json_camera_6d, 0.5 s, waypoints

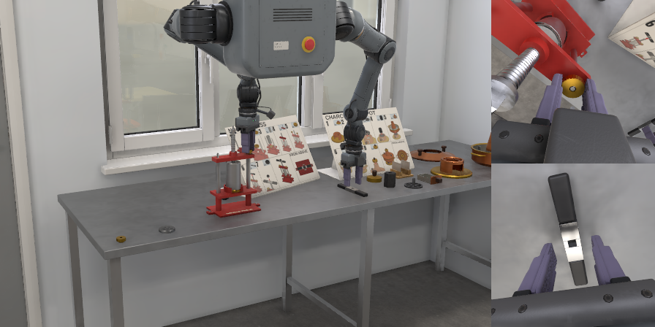R 435 75 2596, 1 97 25, 86 -14 48, 48. L 10 -55 2358, 1 97 25, 47 -22 86, 30. Base. Camera 1529, 0 -97 -25
{"right": {"position": [0.435, 0.075, 2.596], "rotation": [-0.502, -0.216, 0.837, 0.865, -0.135, 0.484], "gripper": 0.048}, "left": {"position": [0.010, -0.055, 2.358], "rotation": [-0.885, -0.111, 0.452, 0.465, -0.224, 0.856], "gripper": 0.030}, "base": [0.000, 0.000, 0.000]}

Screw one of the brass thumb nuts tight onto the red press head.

{"right": {"position": [0.435, 0.075, 2.596], "rotation": [-0.502, -0.216, 0.837, 0.865, -0.135, 0.483], "gripper": 0.048}, "left": {"position": [0.010, -0.055, 2.359], "rotation": [-0.479, -0.217, 0.851, 0.878, -0.126, 0.462], "gripper": 0.045}, "base": [0.000, 0.000, 0.000]}
